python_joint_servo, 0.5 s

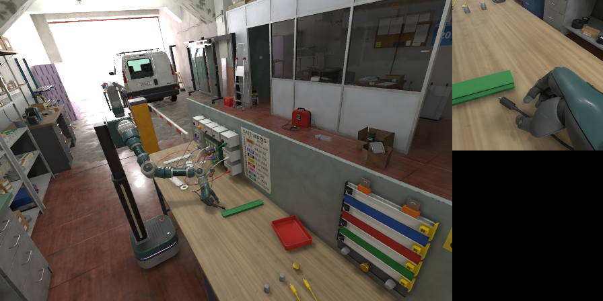R joints 6 51 9 60 1 -70 133, 387 -763 888, 42 -40 -81, -73 -69 -4, 11, tips 15 28 125, 15 66 126, 7 43 74, -10 41 66, -21 39 59. Torso joints 801. Base. Camera -18 -1767 1763, 41 80 -44, 86 -50 -11
arm.servo_j([0.105, 0.899, 0.156, 1.042, 0.026, -1.216, 2.317])
arm.gripper.move(0.011)
arm.move_thumb(0.015, 0.028, 0.125)
arm.move_index(0.015, 0.066, 0.126)
arm.move_middle(0.007, 0.043, 0.074)
arm.move_ring(-0.010, 0.041, 0.066)
arm.move_little(-0.021, 0.039, 0.059)
torso.move(0.801)
base.move(0.000, 0.000, 0.000)

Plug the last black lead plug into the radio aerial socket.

arm.servo_j([0.568, 0.826, -0.012, 0.542, -0.176, -1.189, 2.434])
arm.move_index(0.015, 0.065, 0.126)
arm.move_middle(0.006, 0.043, 0.074)
arm.move_ring(-0.010, 0.041, 0.065)
